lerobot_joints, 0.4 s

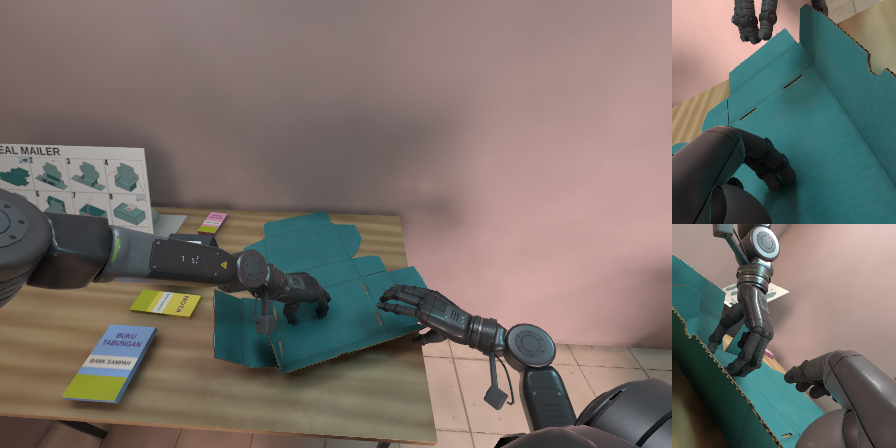R joints -26 8 32 120 91 -66 -72, 308 -262 53, 50 41 -77, 59 48 64, 96, tips 15 -12 123, 21 106 124, 4 106 125, -13 107 122, -28 104 102. L joints 99 2 -138 85 -26 12 121, 409 -84 18, 0 0 -100, -4 100 0, 43, tips 16 -18 125, 24 -76 126, 6 -76 125, -10 -40 66, -21 -39 60. Torso joints 335. Base. Camera 73 -29 613, 69 -25 -68, -34 -94 0
{"right_j1.pos": -25.6, "right_j2.pos": 8.4, "right_j3.pos": 31.9, "right_j4.pos": 120.3, "right_j5.pos": 91.1, "right_j6.pos": -65.8, "right_j7.pos": -72.0, "right_grip.pos": 100, "right_thumb_x.pos": 14.8, "right_thumb_y.pos": -12.1, "right_thumb_z.pos": 123.0, "right_index_x.pos": 21.1, "right_index_y.pos": 105.8, "right_index_z.pos": 124.2, "right_middle_x.pos": 4.1, "right_middle_y.pos": 106.3, "right_middle_z.pos": 125.2, "right_ring_x.pos": -12.5, "right_ring_y.pos": 106.7, "right_ring_z.pos": 121.6, "right_little_x.pos": -28.1, "right_little_y.pos": 104.4, "right_little_z.pos": 102.2, "left_j1.pos": 98.7, "left_j2.pos": 1.9, "left_j3.pos": -137.9, "left_j4.pos": 85.1, "left_j5.pos": -25.9, "left_j6.pos": 12.3, "left_j7.pos": 121.3, "left_grip.pos": 44, "left_thumb_x.pos": 15.9, "left_thumb_y.pos": -18.5, "left_thumb_z.pos": 125.1, "left_index_x.pos": 23.9, "left_index_y.pos": -75.7, "left_index_z.pos": 125.7, "left_middle_x.pos": 6.2, "left_middle_y.pos": -76.3, "left_middle_z.pos": 125.3, "left_ring_x.pos": -9.8, "left_ring_y.pos": -40.2, "left_ring_z.pos": 66.2, "left_little_x.pos": -21.0, "left_little_y.pos": -38.8, "left_little_z.pos": 59.9, "t1.pos": 334.8, "forward.pos": 0.0, "left.pos": 0.0, "turn_left.pos": 0.0}

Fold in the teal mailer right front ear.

{"right_j1.pos": -22.5, "right_j2.pos": 13.0, "right_j3.pos": 29.9, "right_j4.pos": 118.5, "right_j5.pos": 92.2, "right_j6.pos": -66.0, "right_j7.pos": -69.7, "right_grip.pos": 100, "right_thumb_x.pos": 14.8, "right_thumb_y.pos": -12.1, "right_thumb_z.pos": 123.3, "right_index_x.pos": 21.1, "right_index_y.pos": 105.6, "right_index_z.pos": 124.2, "right_middle_x.pos": 4.2, "right_middle_y.pos": 105.9, "right_middle_z.pos": 125.0, "right_ring_x.pos": -12.6, "right_ring_y.pos": 106.7, "right_ring_z.pos": 121.6, "right_little_x.pos": -28.2, "right_little_y.pos": 104.3, "right_little_z.pos": 102.2, "left_j1.pos": 96.7, "left_j2.pos": 2.4, "left_j3.pos": -137.5, "left_j4.pos": 84.4, "left_j5.pos": -26.5, "left_j6.pos": 12.0, "left_j7.pos": 120.0, "left_grip.pos": 48, "left_thumb_x.pos": 11.9, "left_thumb_y.pos": -17.3, "left_thumb_z.pos": 123.9, "left_index_x.pos": 24.4, "left_index_y.pos": -79.9, "left_index_z.pos": 126.1, "left_middle_x.pos": 6.2, "left_middle_y.pos": -77.2, "left_middle_z.pos": 126.4, "left_ring_x.pos": -9.9, "left_ring_y.pos": -40.2, "left_ring_z.pos": 65.4, "left_little_x.pos": -20.7, "left_little_y.pos": -38.8, "left_little_z.pos": 60.0, "t1.pos": 334.2, "forward.pos": 0.0, "left.pos": -0.1, "turn_left.pos": 0.0}
